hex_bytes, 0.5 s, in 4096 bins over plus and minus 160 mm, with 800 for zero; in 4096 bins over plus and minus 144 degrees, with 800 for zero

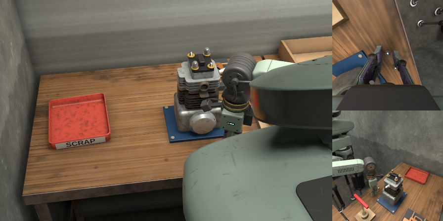R 158 815 775, 0 100 0, -32 0 -95, 26. Base. Camera 846, -1 66 75, 100 2 0

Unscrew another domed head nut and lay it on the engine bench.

7497A03327FE8049D8D43800800800
